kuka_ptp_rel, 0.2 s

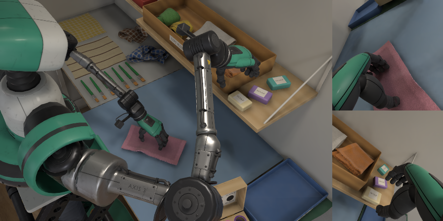R joints 107 64 -74 116 69 -83 51, 499 -222 503, 21 -1 -98, 98 -1 21, 61, tips 15 9 124, 21 85 125, 4 85 125, -13 86 121, -28 88 109. L joints 56 41 -96 104 43 -34 19, 369 13 22, -1 0 -100, -50 86 1, 69, tips 14 -5 124, 21 -89 125, 4 -89 125, -13 -90 121, -27 -88 109. Torso joints 348. Base. Camera -26 -653 1092, 38 55 -75, 83 -56 1

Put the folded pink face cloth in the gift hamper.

R: GRIP(61.7)
L: PTP_REL {A1 -1.21, A2 0.17, A3 1.15, A4 0.50, A5 -2.62, A6 -0.61, A7 2.48}
L: GRIP(69.6)
